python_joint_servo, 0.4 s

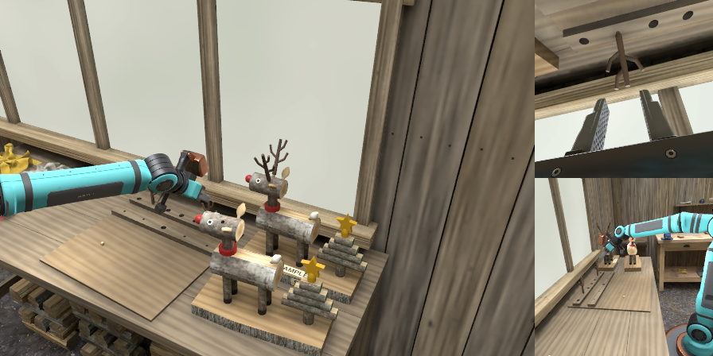R joints 20 -7 107 25 40 -36, 705 -173 177, 71 3 -71, -4 100 0, 37. Base. Camera -168 -979 930, 73 47 -50, 55 -84 1
arm.servo_j([0.353, -0.130, 1.871, 0.433, 0.699, -0.628])
arm.gripper.move(0.037)
base.move(0.000, 0.000, 0.000)

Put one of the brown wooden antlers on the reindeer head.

arm.servo_j([0.336, -0.086, 1.874, 0.433, 0.648, -0.622])
